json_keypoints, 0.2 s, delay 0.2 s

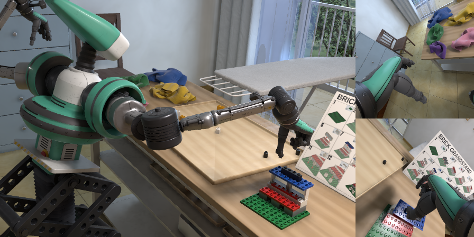R 401 -663 145, 1 0 -100, 100 -3 1, 39, tips 15 8 119, 16 81 115, 6 44 74, -10 40 66, -21 39 59. L 196 471 289, -2 0 -100, -90 -43 2, 96, tips 15 12 123, 21 -106 124, 4 -106 125, -13 -107 122, -28 -104 102. Base. Camera -658 -1230 719, 66 65 -39, 72 -70 5
{"right": {"points": [399.7, -662.9, 265.3, 371.3, -662.2, 145.0, 430.4, -663.7, 145.6], "thumb": [15.5, 8.4, 118.7], "index": [15.7, 81.3, 114.5], "middle": [5.9, 43.8, 74.5], "ring": [-9.8, 40.3, 66.2], "little": [-21.1, 39.2, 59.4]}, "left": {"points": [198.5, 470.4, 409.0, 143.7, 446.2, 289.9, 248.6, 495.7, 288.1], "thumb": [15.1, 12.0, 123.1], "index": [21.1, -105.7, 124.2], "middle": [4.0, -106.2, 125.3], "ring": [-12.5, -106.9, 121.6], "little": [-28.1, -104.4, 102.2]}, "base": [0.0, 0.0, 0.000]}

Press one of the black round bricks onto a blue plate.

{"right": {"points": [448.7, -607.4, 244.5, 431.1, -606.0, 124.4, 467.5, -608.0, 124.6], "thumb": [17.0, 25.8, 106.7], "index": [16.3, 70.2, 108.0], "middle": [5.7, 43.7, 73.8], "ring": [-9.8, 40.4, 66.3], "little": [-20.9, 39.1, 59.4]}, "left": {"points": [198.6, 470.2, 409.1, 143.7, 446.0, 290.0, 248.7, 495.4, 288.2]}, "base": [0.0, 0.1, 0.000]}
